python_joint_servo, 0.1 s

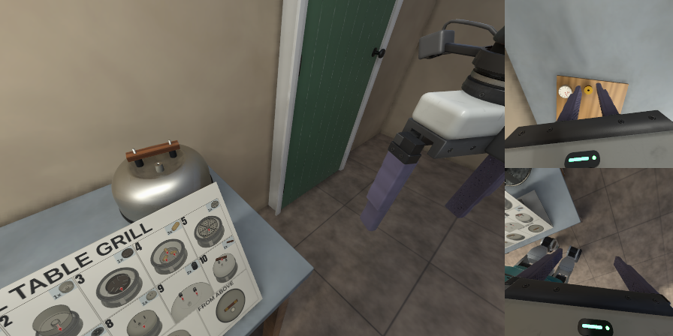R joints 131 48 -104 114 -59 95 -131, 369 -200 312, 0 0 -100, 26 -97 0, 128. L joints 101 101 -112 49 97 -80 -97, 182 790 71, 0 -1 -100, -71 -70 1, 37. Torso joints 331. Base. Camera 155 9 551, 77 8 -63, 10 -99 0
right.servo_j([2.283, 0.842, -1.823, 1.988, -1.031, 1.653, -2.293])
right.gripper.move(0.128)
left.servo_j([1.757, 1.757, -1.961, 0.863, 1.688, -1.400, -1.694])
left.gripper.move(0.037)
torso.move(0.331)
base.move(0.000, 0.000, 0.000)

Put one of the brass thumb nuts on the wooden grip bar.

left.servo_j([1.754, 1.720, -2.030, 0.758, 1.758, -1.364, -1.773])
